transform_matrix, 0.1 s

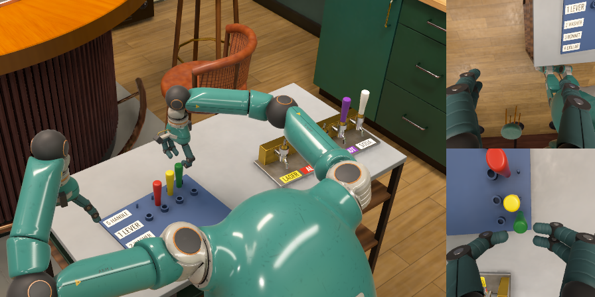R 585 -18 113, 1 0 -100, 98 19 1, 36, tips 0 -27 130, 12 26 131, -12 26 131. L 276 421 307, -1 -1 -100, 0 -100 1, 126, tips 0 75 145, 12 -74 147, -12 -74 147. Base. Camera -745 634 1335, 67 -41 -62, -50 -87 4
right matrix: -0.185 0.983 0.010 0.585 0.983 0.185 -0.002 -0.018 -0.004 0.009 -1.000 0.113; gripper: 0.036; thumb: 0.000 -0.027 0.130; index: 0.012 0.026 0.131; middle: -0.012 0.026 0.131
left matrix: 1.000 0.001 -0.005 0.276 0.001 -1.000 -0.007 0.421 -0.005 0.007 -1.000 0.307; gripper: 0.126; thumb: 0.000 0.075 0.145; index: 0.012 -0.074 0.147; middle: -0.012 -0.074 0.147
base: 0.000 0.000 0.000

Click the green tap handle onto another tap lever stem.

right matrix: -0.185 0.983 0.009 0.585 0.983 0.185 -0.003 -0.019 -0.004 0.008 -1.000 0.096; thumb: 0.000 -0.028 0.130
